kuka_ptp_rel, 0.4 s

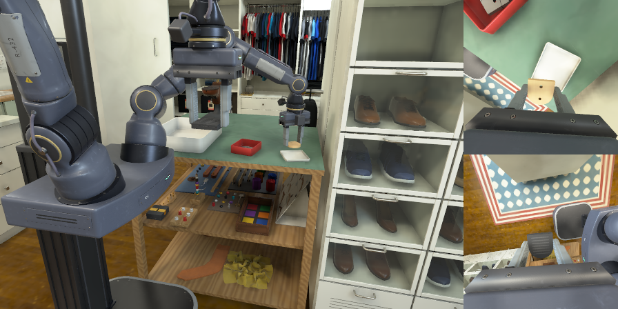R joints 2 7 15 94 -21 83 -69, 402 -218 1122, 0 0 -100, -100 9 0, 49. L joints 17 44 0 69 -22 63 -63, 563 399 900, 1 0 -100, 82 57 1, 52. Torso joints 510. Base. Camera 549 -725 1243, -19 92 -34, 98 20 1

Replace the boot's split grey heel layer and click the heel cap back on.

R: GRIP(39.0)
L: PTP_REL {A1 -7.00, A2 -4.29, A3 -3.16, A4 4.08, A5 2.35, A6 1.70, A7 20.12}
L: GRIP(42.4)
